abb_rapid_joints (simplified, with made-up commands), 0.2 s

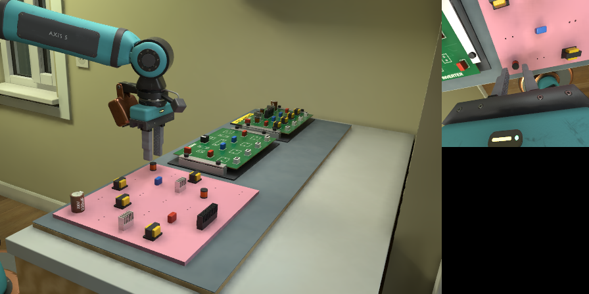R joints -17 -8 110 0 78 -155, 545 145 63, 0 0 -100, -14 -99 0, 29. Camera 975 -674 409, -29 90 -33, 95 32 5
MoveAbsJ [-16.7,-8.5,110.1,0.0,78.3,-155.1], v10, fine, tool0;
g_MoveTo 28.7;

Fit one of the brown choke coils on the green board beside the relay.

MoveAbsJ [-16.5,-8.3,110.8,0.0,77.4,-155.3], v30, fine, tool0;
